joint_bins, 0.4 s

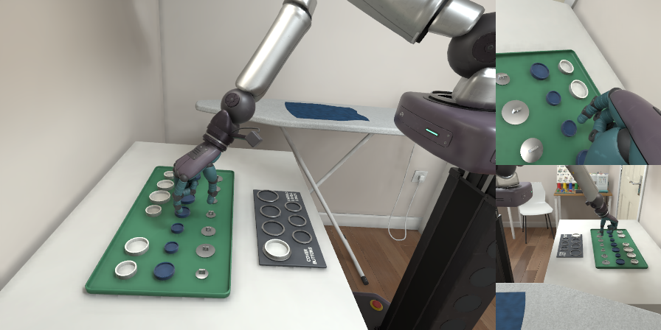R joints 30 70 34 93 6 1 -65, 592 50 69, -2 1 -100, 80 60 -1, 40, tips 15 9 124, 15 84 125, 6 44 74, -10 41 65, -21 39 59. Torso joints 782. Camera 492 576 433, -2 -90 -44, -100 -2 8

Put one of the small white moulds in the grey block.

109 146 112 66 138 160 133 105 128 128 128 128 128 128 128 128 128 128 127 128 128 128 128 128
